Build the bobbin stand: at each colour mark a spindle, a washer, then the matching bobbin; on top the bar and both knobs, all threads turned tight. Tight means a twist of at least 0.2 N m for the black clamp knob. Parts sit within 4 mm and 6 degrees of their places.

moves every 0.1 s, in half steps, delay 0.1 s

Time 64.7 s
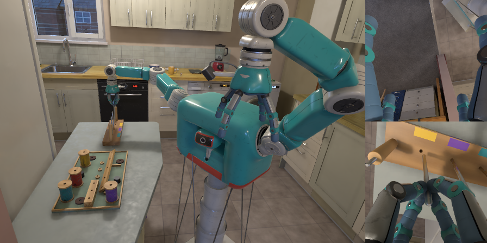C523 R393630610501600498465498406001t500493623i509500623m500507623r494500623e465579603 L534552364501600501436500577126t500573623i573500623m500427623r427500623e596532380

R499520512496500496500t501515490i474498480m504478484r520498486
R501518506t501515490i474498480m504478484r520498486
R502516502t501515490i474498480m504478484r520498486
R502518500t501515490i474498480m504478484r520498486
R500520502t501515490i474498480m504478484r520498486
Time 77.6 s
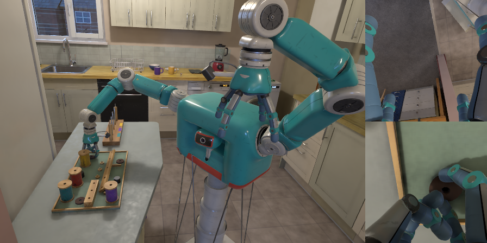C523 R386670520500600500439500421000t500524582i528500624m500529624r513500598e429577564 L534552364501600501436500577126t500573623i573500623m500427623r427500623e596532380

R502496502
R502492502
R500484500
R500476500
R502470500
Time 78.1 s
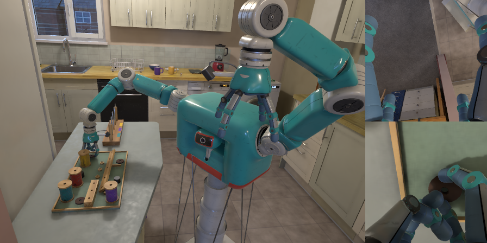C523 R386668520500600500439500421000t500524581i528500624m500528624r513500599e429577564 L534552364501600501436500577126t500573623i573500623m500427623r427500623e596532380

R502470500
R500482500
R500492500
hold
hold
R500482502500494500500
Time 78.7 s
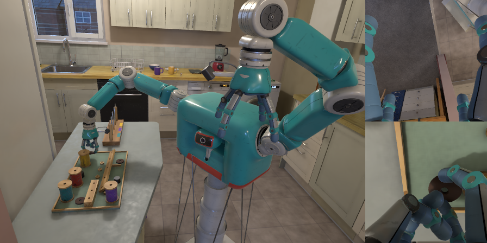C523 R386664520500600500439500421000t500524582i528500624m500528624r513500598e430575566 L534552364501600501436500577126t500573623i573500623m500427623r427500623e596532380

R502464506500486500500
R505448514500476500500
R506440524500468500500
R507438534500464498500
R510440543500464498500
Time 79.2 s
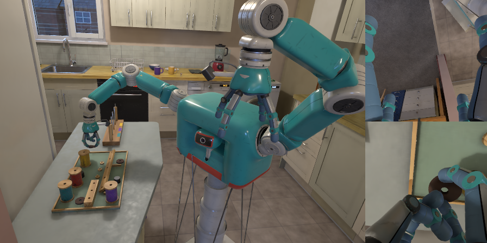C523 R387654523500600500453500412000t500524581i528500624m500528624r513500599e434573571 L534552364501600501436500577126t500573623i573500623m500427623r427500623e596532380

R512442549500464498500
R513446553500464498500
R513450555500464500500
R515454559500462500500
R515458561500462498500
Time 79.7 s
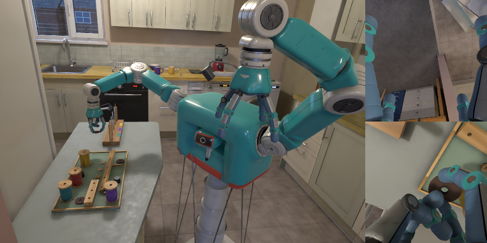C523 R390639536502600499486500401000t500524582i528500624m500528624r513500598e443572583 L534552364501600501436500577126t500573623i573500623m500427623r427500623e596532380

R513460561500464498500
R513462563500464498500
R516466565500462498500
R516470567498462498500
R516474569498464498500e533520529
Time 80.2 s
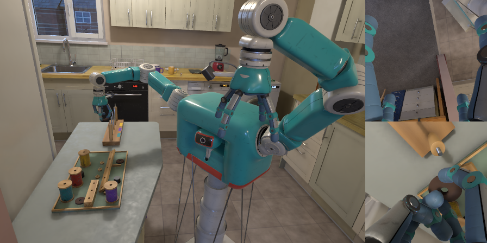C523 R393629553504600499522499402000t500524581i528500624m500528624r513500598e452574593 L534552364501600501436500577126t500573623i573500623m500427623r427500623e596532380

R516484565500466498500
R515494557500468498500
R512504541500476498500
R506512522500484500500
R501508508
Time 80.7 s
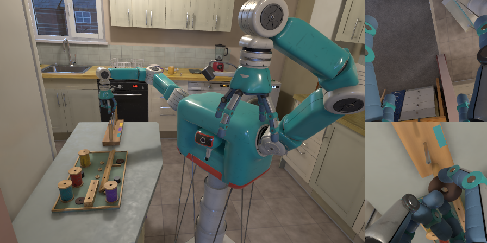C523 R397626569505600499550496413000t500524582i528500624m500528624r513500598e460578600 L534552364501600501436500577126t500573623i573500623m500427623r427500623e596532380

R500502502
hold
hold
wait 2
R495506512499500506500
R490514523499500512500
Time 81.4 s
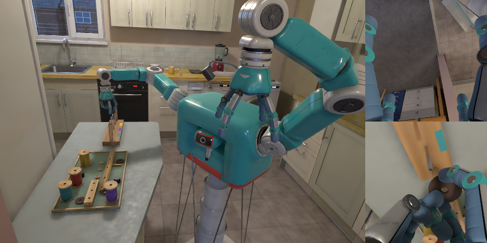C523 R397628570505600499553497415000t500524581i528500624m500528624r513500598e460579600 L534552364501600501436500577126t500573623i573500623m500427623r427500623e596532380

R490518523501500512500
R493516515501500508500
R497516508
R498518504
R500518502
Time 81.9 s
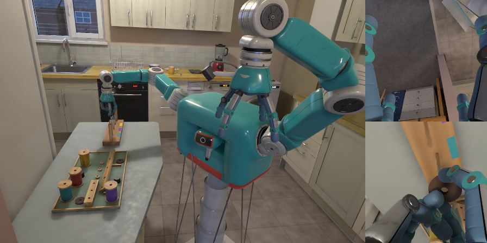C523 R394633574497600499553500415000t500524581i528500624m500528624r513500598e463580602 L534552364501600501436500577126t500573623i573500623m500427623r427500623e596532380

R500516500498500498500
R500518500497500490500
R498522500496498482500
R496530500494498474500
R496536500493500468500
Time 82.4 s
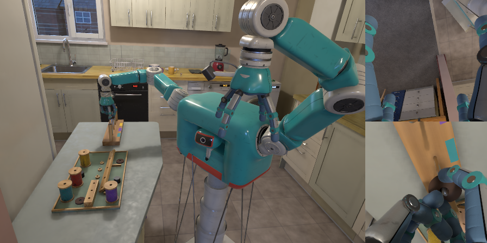C523 R394639574505600497553495415000t500524581i528500624m500528624r513500598e460579600 L534552364501600501436500577126t500573623i573500623m500427623r427500623e596532380

R498540500493500466500
R498542500493498466500
R498552502494500474500e439506449
R498560500497500484500e455522464
R500562502e470526478
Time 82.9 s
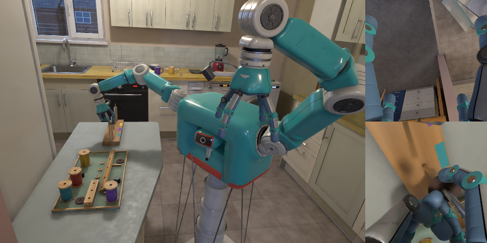C523 R393651574533594492549476416000t500524581i528500624m500527624r513500598e444576586 L534552364501600501436500577126t500573623i573500623m500427623r427500623e596532380

R502554500500500498500
R502542500
R502528502
R502514502
hold
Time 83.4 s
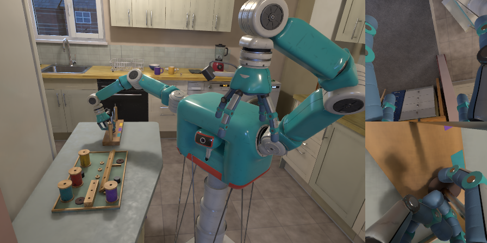C523 R393664574537593492548473417000t500524581i528500624m500527624r513500598e438581582 L534552364501600501436500577126t500573623i573500623m500427623r427500623e596532380

hold
hold
Rt500500503i506500500m500506500
hold
Rt500499502
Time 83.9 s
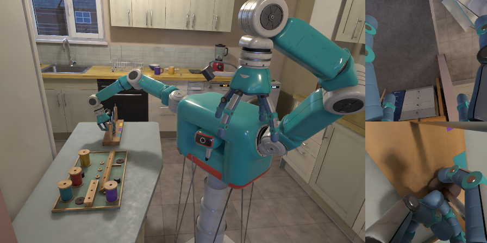C523 R393665574536593492548474416000t500524582i528500624m500528624r513500598e438581582 L534552364501600501436500577126t500573623i573500623m500427623r427500623e596532380

Rt500498501i506500500m500506500
Ri505500500m500506500
Ri505500500m500505500
Ri504500499m500505499
hold
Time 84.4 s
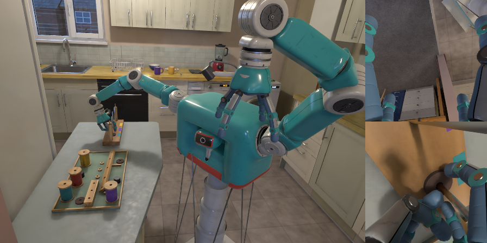C523 R393665574536593492548474416000t500523581i537500624m500537624r513500598e438581582 L534552364501600501436500577126t500573623i573500623m500427623r427500623e596532380

Rt500500503
Rm500501500
Rt500500504
hold
R500494500
R500480500
R500464502
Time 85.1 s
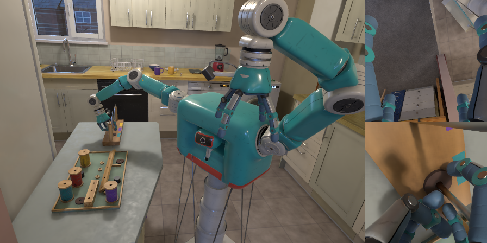C523 R393664574536593492548474416003t500524584i540500623m500540623r514500598e438581582 L534552364501600501436500577126t500573623i573500623m500427623r427500623e596532380

R502448502502508500500
R502436502506516501500
R500428500510524501500
R500424500512532501500
R502424496514534501500
